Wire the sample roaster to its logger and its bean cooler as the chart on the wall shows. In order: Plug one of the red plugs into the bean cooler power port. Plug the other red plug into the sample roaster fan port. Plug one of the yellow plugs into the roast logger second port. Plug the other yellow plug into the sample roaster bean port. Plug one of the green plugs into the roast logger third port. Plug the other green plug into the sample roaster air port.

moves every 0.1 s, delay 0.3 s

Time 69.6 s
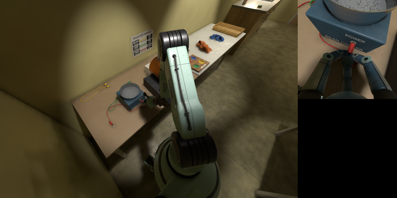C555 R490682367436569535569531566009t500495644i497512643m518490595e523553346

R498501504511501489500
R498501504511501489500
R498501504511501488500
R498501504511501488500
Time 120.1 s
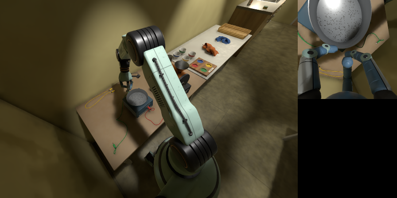C555 R460649373498593464453467418022t500464641i501500641m518490595e499545333

B519466499
B517469499
B515473500
B513477500
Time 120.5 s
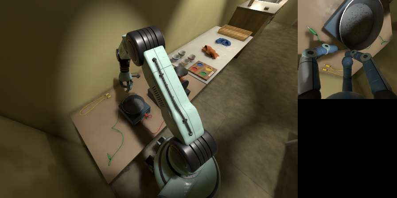C555 R460649372498593464453467418022t500464641i501500641m518490595e499545333

B510482500
B507487500
B504493500
hold
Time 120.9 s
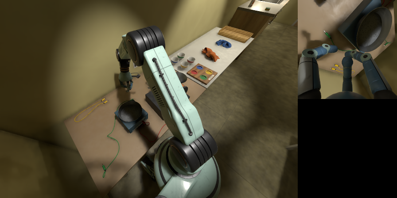C555 R460649372498593464453467418022t500464641i501500641m518490595e498545332

hold
hold
hold
hold
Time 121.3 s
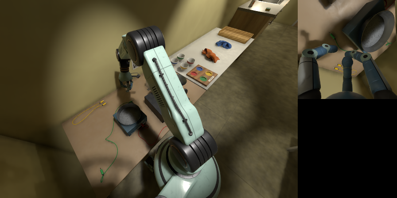C555 R460649373498593464453467418022t500464641i501500641m518490595e498545331

R491505498504494500500
R479510496509487501500
R467516495512481501500
R459520496513476501500
